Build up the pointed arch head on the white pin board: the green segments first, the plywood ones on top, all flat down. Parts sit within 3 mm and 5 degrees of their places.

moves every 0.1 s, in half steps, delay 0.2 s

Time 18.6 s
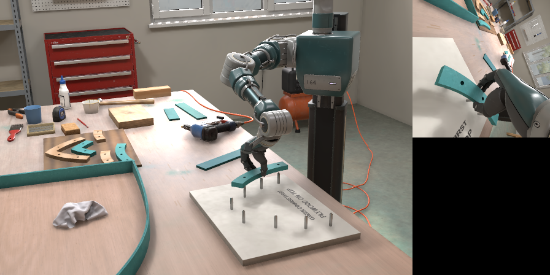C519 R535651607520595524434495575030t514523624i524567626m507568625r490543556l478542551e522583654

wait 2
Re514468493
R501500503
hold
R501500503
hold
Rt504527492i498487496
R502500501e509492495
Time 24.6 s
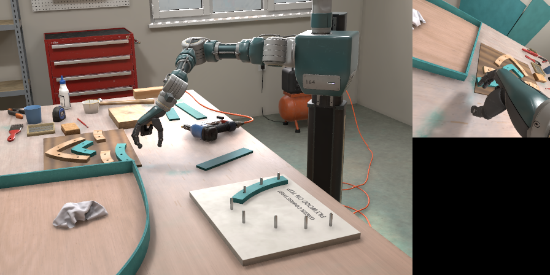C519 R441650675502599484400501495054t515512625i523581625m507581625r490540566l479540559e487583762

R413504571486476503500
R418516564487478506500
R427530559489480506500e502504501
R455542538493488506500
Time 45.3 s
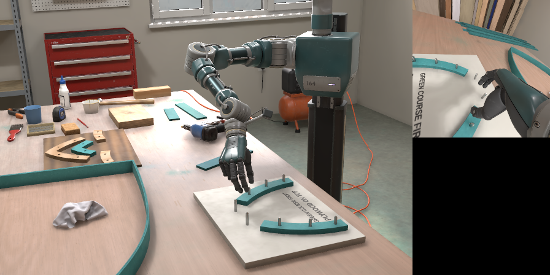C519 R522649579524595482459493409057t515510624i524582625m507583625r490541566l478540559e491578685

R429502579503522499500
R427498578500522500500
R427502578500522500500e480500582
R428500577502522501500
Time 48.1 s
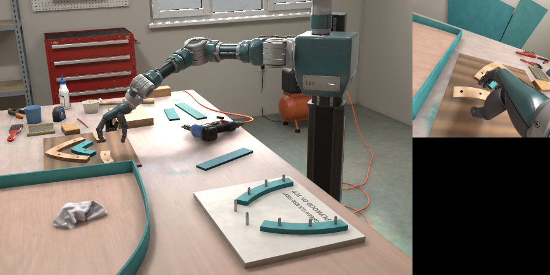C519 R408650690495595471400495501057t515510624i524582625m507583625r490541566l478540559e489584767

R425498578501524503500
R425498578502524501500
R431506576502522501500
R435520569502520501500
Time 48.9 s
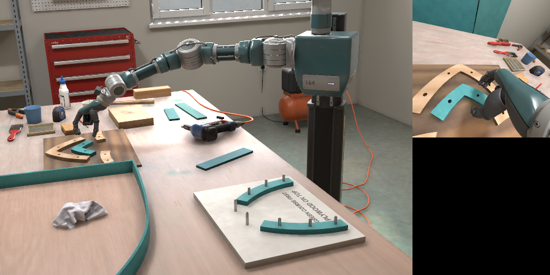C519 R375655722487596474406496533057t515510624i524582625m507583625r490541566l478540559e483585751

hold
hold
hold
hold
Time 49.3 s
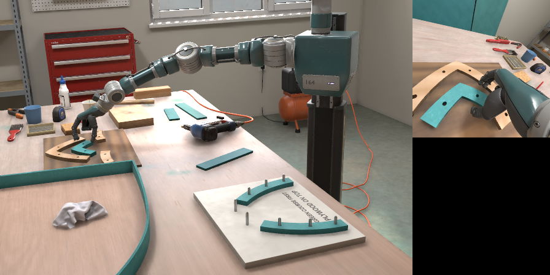C519 R373660724485596474406495535057t515510624i524582625m507583625r490541566l478540559e482587746

R500492489497500501500t500501500
R492488482497500503500t500505500i500497501m500498500r500500499
R497492486t500502500i500499500m500499500r500499500
Rt500505500i500497500m500498500
Rt500499500i500501500m500499500r500500501
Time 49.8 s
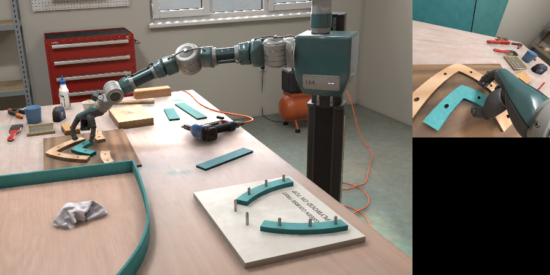C519 R372659722485595473406495535055t515512624i524582625m507582625r490541566l478540559e481588743

hold
hold
Rm500501500
R507502499t500502500i500499500m500499500
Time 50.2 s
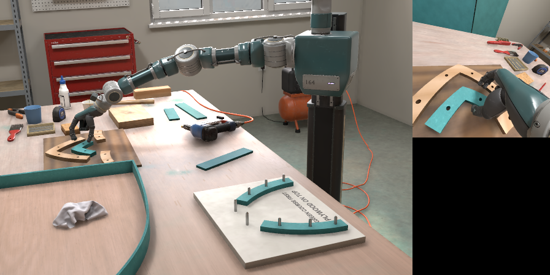C519 R371659721484595473406495535053t515513624i524581625m507581625r490540566l478540559e481589742

R506516500t500510499i499495499m500495499r500500498l500500499
R508526501t500503500i500499500m500499500r500500499l500499500
R508528501t500511499i499494500m500495500r500500498l501500499
R508518501t500497501i500500501m500500501r500500501l501500501
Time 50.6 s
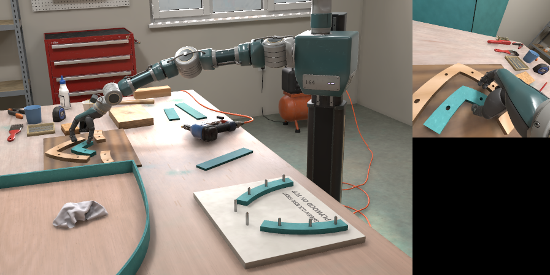C519 R371662721485595473406495535045t515518624i523578625m507578625r490540565l478539559e481590741

R509506499t500496500
Rm500502500l500500501
hold
Rt500499500
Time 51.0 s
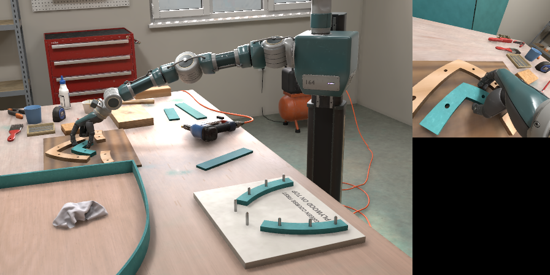C519 R371667721485595473406495535044t515518624i523578626m507577625r490540566l479539559e481595737

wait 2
R509498499
R509500499
hold
R509500499
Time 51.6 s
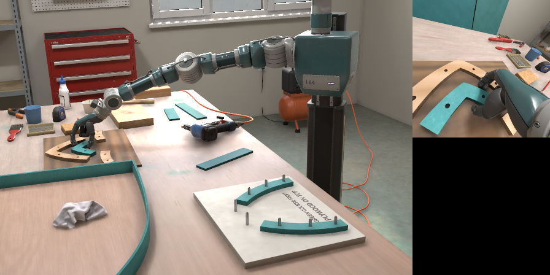C519 R371667721485595473406495535048t515515624i523578626m507578625r490540566l479539560e481595737

hold
hold
R509502499
R509506499
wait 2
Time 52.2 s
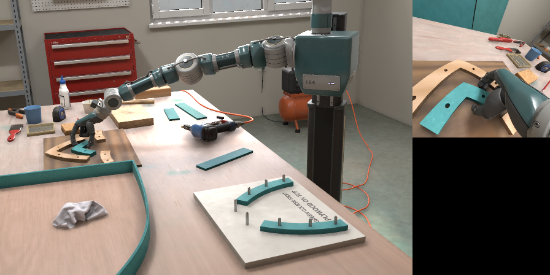C519 R371667721485595473406495535048t516515624i523578626m507578625r490540566l479539560e481596736

Rt498499501
hold
R508504497t498502500i500496499m500497500
R508500497t498505500i500494500m500495500
R507498499t499505500m500495500
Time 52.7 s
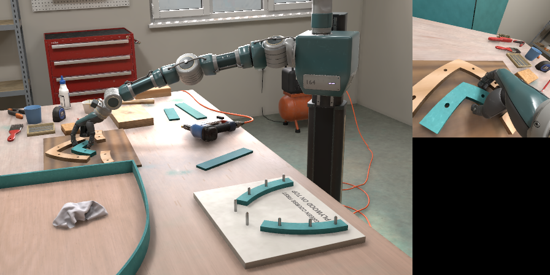C519 R371667722485595472406496535047t516516625i523578626m507578625r490540566l479539560e481597736

R506496500i500495500m500495500
Rt500505500i500494500m500495500
Rt500505500i500494500m500495500
Rt499505500i500494500m500495500
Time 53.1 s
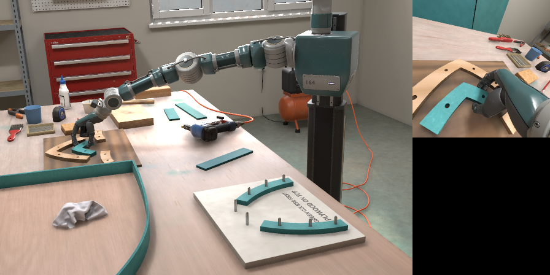C519 R371667721485595472406496535038t515519625i523572626m507573625r490540566l479539560e481596737

R509492499t499501499i500500499m500495500
R509472499t500508498i500495498m500498499
R512446498500502500500t501519495i499491497m499494497r500500497l500500498
R521428491498502499500t502527493i499487497m499491496
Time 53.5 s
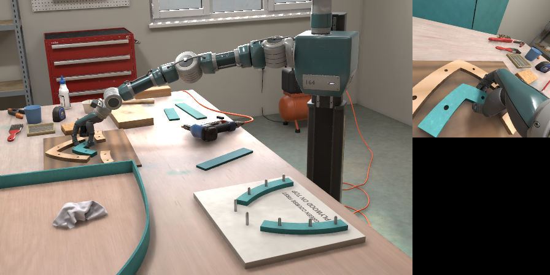C519 R371666721485595473406495535033t515519625i524568626m507568626r490540566l479539560e481595737

R532422480498500499500t502524494i499491498m499488495r500500497l501500497
R551440458i499491498m500486495r500500497
R569468435498498499500t502525493i498490497m500485494r500500497l501501498
R580488420t502525492i498489497m500484494r500500497l500500498
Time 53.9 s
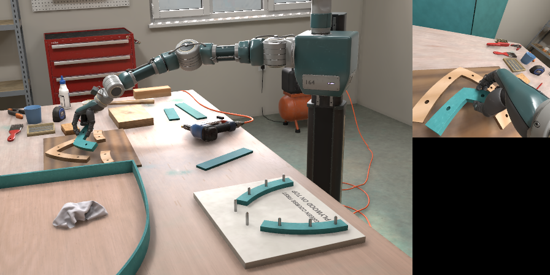C519 R374651718484595473407495536027t516525624i524564625m506570625r490540563l479539557e482585748

R581496416r500500497l500500498
R581498416l500500498
R581500418t501525492r500501497l500501498
R580500420499498497500
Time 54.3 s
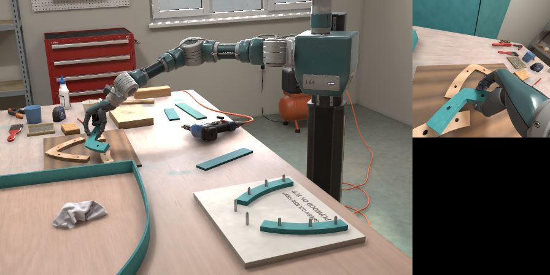C519 R388648705484595473407495536027t516525624i524564625m506569625r490540560l479540554e485583759

R580500420
R580498420r499501499l500501499
R580498420
R580498420
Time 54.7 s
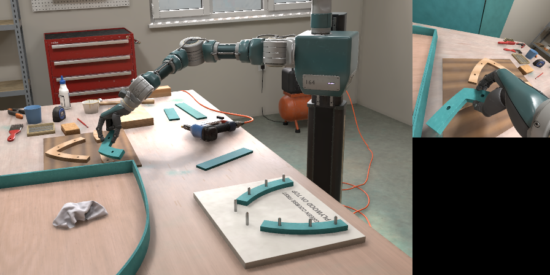C519 R404648688485595472406495535027t516525624i524564625m506569625r490541557l479541552e485583758

R580498414r500501499l500501499
R579498416
R579500417499498497500
R578498419
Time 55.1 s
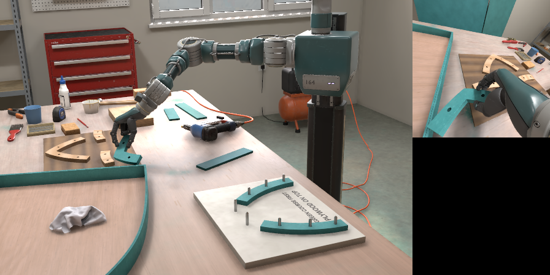C519 R423648669485595472406495535027t515525624i524564625m506570626r490542556l478542551e483582752

R578498419
R579498417
R579500417
R579500417
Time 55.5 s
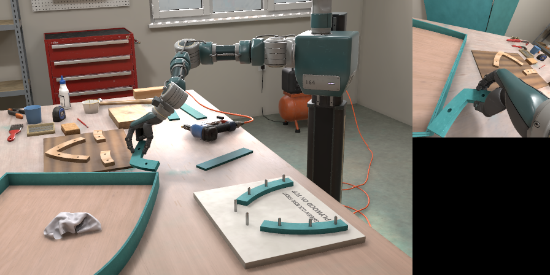C519 R439648652486595472406496534027t514525624i524564625m506570626r490542556l478542551e480582740

R578498419m499482492r500501500
R578498419500498500500t506523493i500498499m499479491
R577500417i500503501m499477490
R576500414t510519495i500499499m500478491
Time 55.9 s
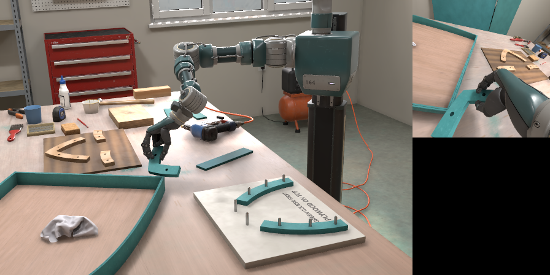C519 R455648636486595472406496534021t510528623i522555622m506573627r490543556l478542551e479583724

R576500414i499496498
R577500417
R576500419t503520494
R574500420t500521493i500498500m499482493
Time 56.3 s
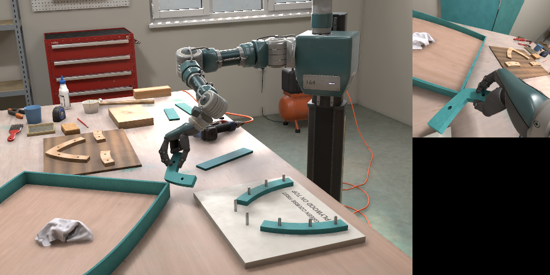C519 R472648618486595472406496533021t517527624i522555622m506571625r490543556l478542551e483585705

R575496422498500499500
R577496421t498524492i500497499m500480492
R577496421
R577498421
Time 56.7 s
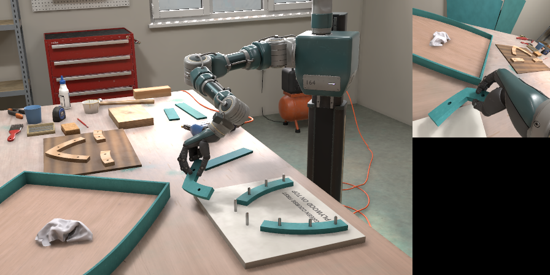C519 R488648601487595472406497533020t519527624i522554622m505570625r490543556l478542551e490588687

R577498421e576440408
R577498421e586436410
R570488423497500503500e587476423
R560510442500498500500
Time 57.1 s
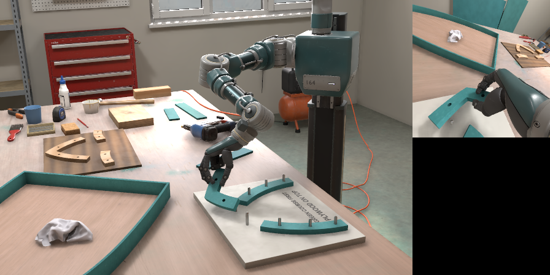C519 R503650587488595472406497533020t518526624i523553622m507570625r490543556l478542551e504585668

R539518462
R527518476t497521493i499499500m499480493
R519512486
hold
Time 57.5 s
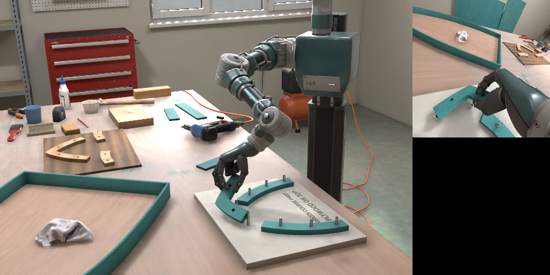C519 R513650574486595472406496534018t519529624i523553621m506573625r490543556l478542551e518584657

hold
R504500500t495519494i500498500m500478492
hold
Rm501476491
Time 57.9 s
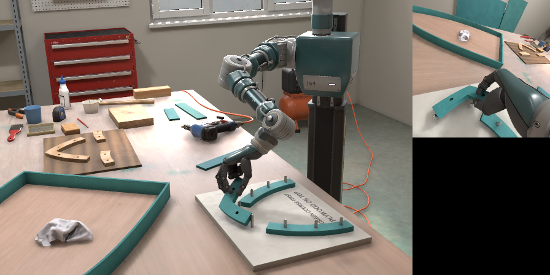C519 R515651573486595472406496533018t518530624i522553622m505573626r490543556l478542551e521585655

hold
Rt495520493m501478492
hold
hold
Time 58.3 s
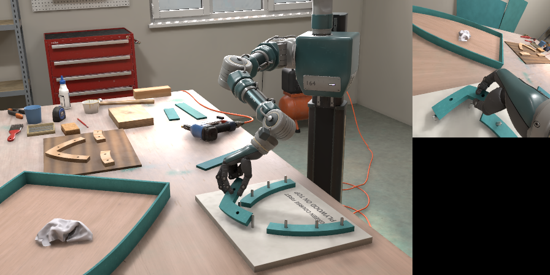C519 R515651573486595471406496533018t518529624i522552622m506572626r490543556l478542551e521585655

R503480503
R504462502e496476505
R506462500494494504500t494520493m500477491
R509482499486488507500
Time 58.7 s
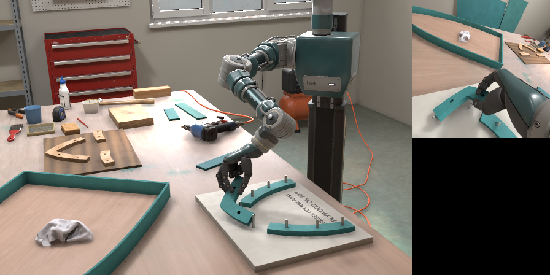C519 R515649572486595471406496533018t517528624i522551622m506572626r490543556l478542551e520585655

R510502497480482511500m499479492
R511506494476480516500
R516512492474478517500
R519514490474476516500
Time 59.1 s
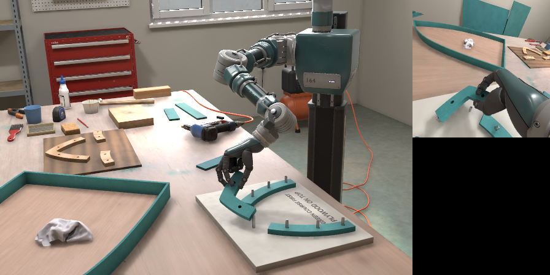C519 R515645572483591463404493528019t516528624i522551622m507572625r490543556l478542551e517581657

R522516489474476516500
R522516487472476515500t499519494e484532513
R520516487472476515500e483542515
R515514491474476516500e482546519
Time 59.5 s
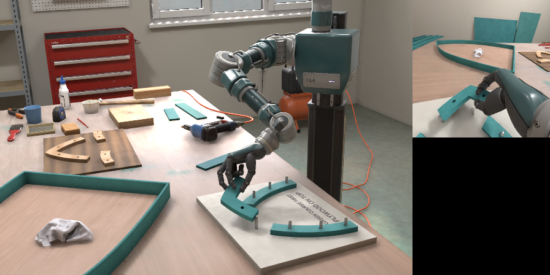C519 R517648570478579443403483514019t514529624i522551622m506574625r490543556l478542551e514583660

R513510494480480513500e488540514
R515508495484484508500e491532511
R513504494
R512502496496494500500
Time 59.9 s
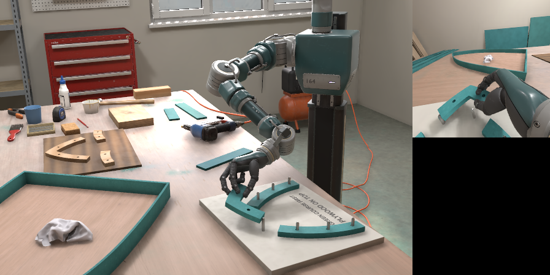C519 R518650567478566428404474506019t514529624i522551622m506574625r490543556l478542551e511591663

hold
R509500499
hold
hold
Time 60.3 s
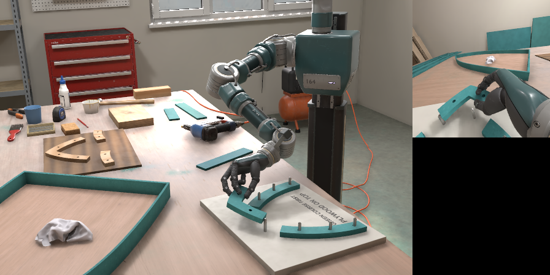C519 R519650567479564426404473505019t514528624i522551622m506574625r490543556l478542551e511593663

Rt500519494m499476492
hold
R510496497499494497500
R514488493497492492500e489504511
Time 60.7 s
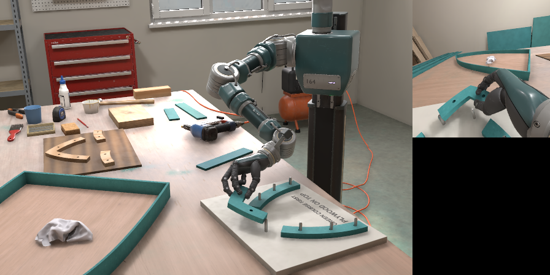C519 R519650566479564426404473504019t515528624i522551622m505573625r490543556l478542551e511593663

R521488485493488486500e488518514
R531500476489484480500t503523491i500498499m501482495e489532517
R535508473489482480500e495536513
R531508476490484483500e495530513
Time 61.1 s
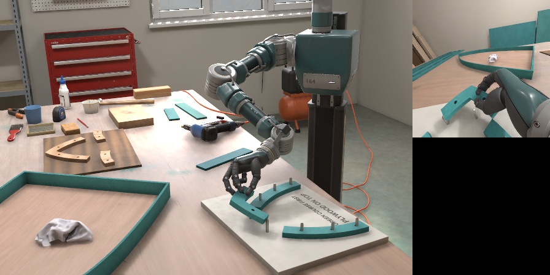C519 R521648565486562423402479501015t515531624i522551622m505571625r490543556l478542551e509594665

R520502487494488489500e493518512
hold
Rt500518493m500477493
R510502497t500504499i499500500m500493498
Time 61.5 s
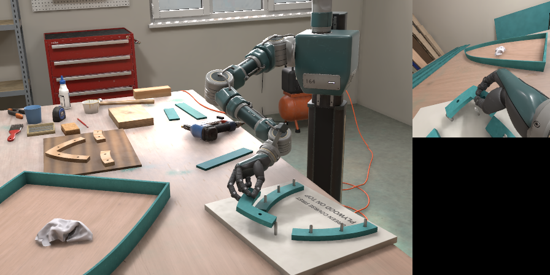C519 R525649561497559419401488495011t517536623i522549621m506574627r490543556l478542551e508599667

Rt500497501i500501500m500497499r500500501l501499501
Rt500491503i500503502m500500501r500499502l501499502
Rt500489503i501504502m500501501r500499503l501498503
Rt500492502r500499504l500499503
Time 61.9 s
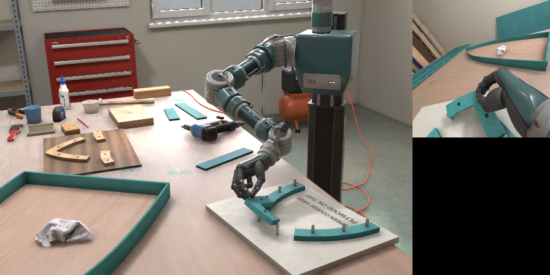C519 R526649560499558419401489493000t516543620i523555623m506561623r490543557l478542551e508600667

Rr500499503
Rr500499502l500500502
hold
Rr500500501l501499501
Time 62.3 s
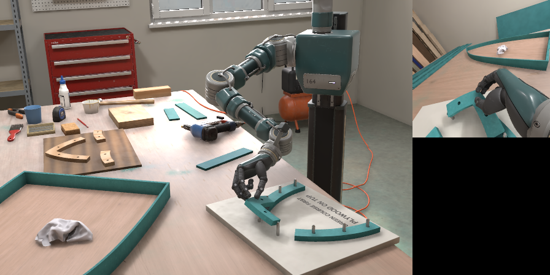C519 R526649560500558419401489493011t516534623i523558625m506563625r490541560l478540555e508600667

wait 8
R502498501
Rt500503500i500498500m500497500
Rt500504499i500497499m500496499
Rt500502500i500498499m500498499
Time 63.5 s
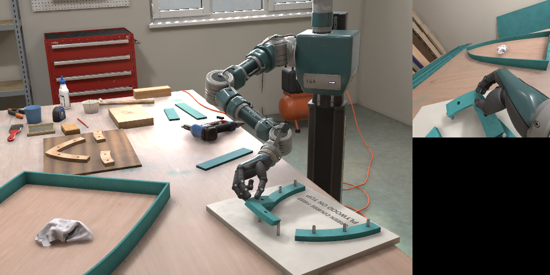C519 R526649560500558419401489493011t516534623i523558625m506562625r490541562l479539556e508600667

hold
Ri500501501
hold
Rm500499500
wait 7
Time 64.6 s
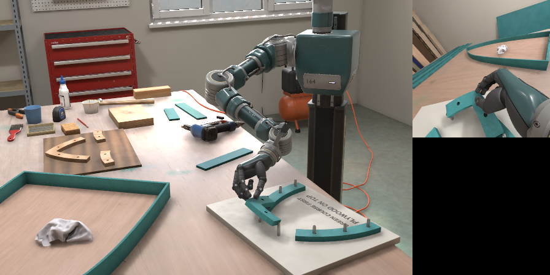C519 R526649560500558419401489493007t516536623i523557625m506560624r490541562l479539556e508600667

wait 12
Rt500503500i500497500m500497500
Rt500504499i499497499m500497499
Rt500501500i500498499m500498500
hold
hold
hold
hold
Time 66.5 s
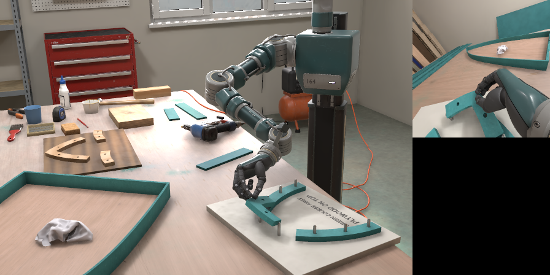C519 R526649560500558419401489493003t516538623i523554624m506558625r490541562l479539556e508600667

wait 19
Rt500502500i500499500m500498499
Rt500503499i499498500m500497499
Rt500501500i500499500m500498499
Rm500499500
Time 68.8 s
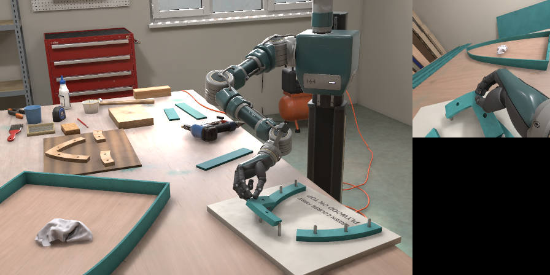C519 R526649560500558419401489493002t516539623i523554624m506557624r490541562l479539556e508600667

R506494500t500498500i500501500
R511482500t499491502i501510502m500508502r500500501l500500501e501510503
R515470500502500501500t499479502i501522502m500514501r500500502l500500502e500512504
R513472499506498500500t500475502i500524501m500519501e499506502
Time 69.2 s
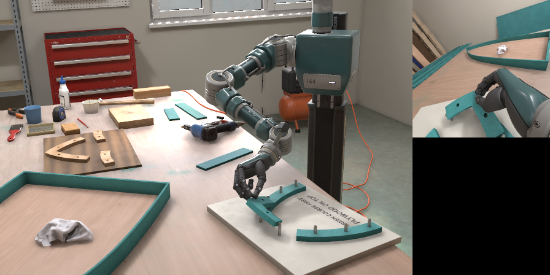C519 R527648560500558419401489493002t516538622i523554624m506557624r490541562l479539556e508600667

R509478493514494503500i500519500m500518500r500500502l500500502e501498498
R507484488521488506500t500490500r500500502e502492496
R505488483527486507500
R503490482530486506500r500499501
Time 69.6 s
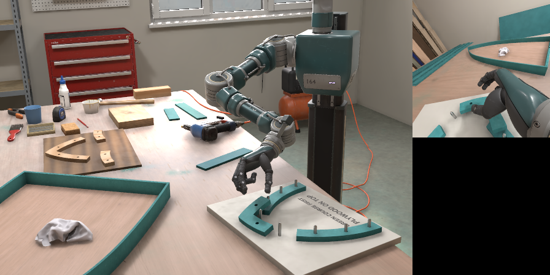C519 R529644559501564423401489489051t515514625i524580626m506579626r490541564l478539559e508601668

R506490481530484506500
R506490481530484506500
R504490480532484506500
R504490480531484508500
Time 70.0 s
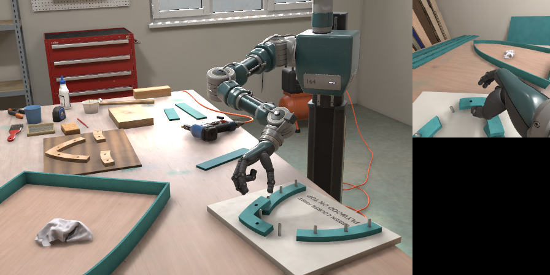C519 R530643556506579440404489475056t515511625i524582626m506582626r490540566l478539559e510596665

R506492481529486508500
R506492481529486508500
R505492483527486507500
R503494486522488505500
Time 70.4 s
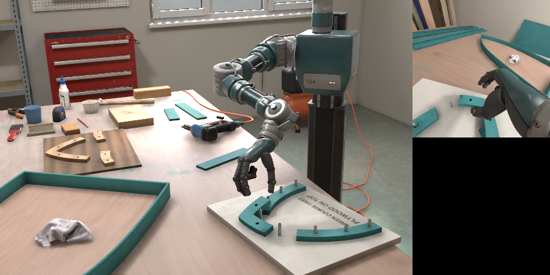C519 R530642552508591460408491462056t515511625i524582626m506582626r490540566l478539559e515591659

R503496493516492504500
hold
R502496501502500501500
R502498501
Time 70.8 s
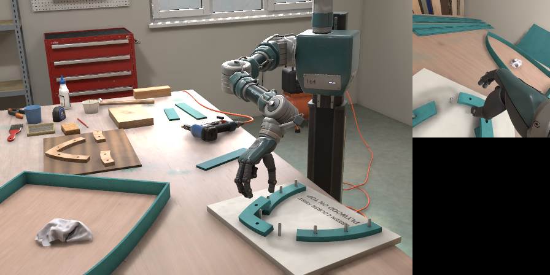C519 R531641550508596475412495454056t515511625i524582626m506582626r490540566l478539559e521588655

hold
hold
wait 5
R502500505 B501502500
R500500511 B504504500
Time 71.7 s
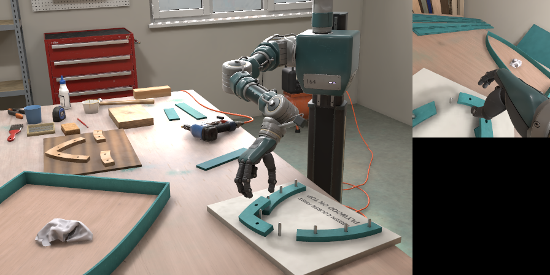C519 R531641550508596475411495454056t515511625i524582626m506582626r490540566l478539559e522588654

R498500516 B506506500
R494500519 B508507500
R492500525 B509509500
R492498529e474494516 B510510500
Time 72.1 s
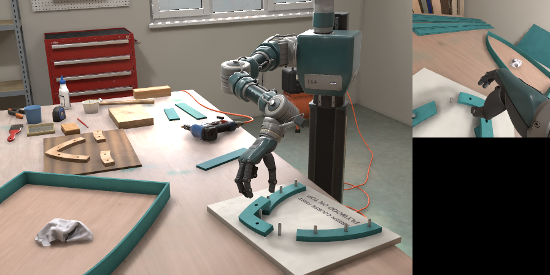C519 R531641550508596475411495454056t515511625i524582626m506582626r490540566l478539559e521588654

R494498530e473490519 B510511500
R495498528 B510511500
R493498527 B509510500
R495498524 B508508500
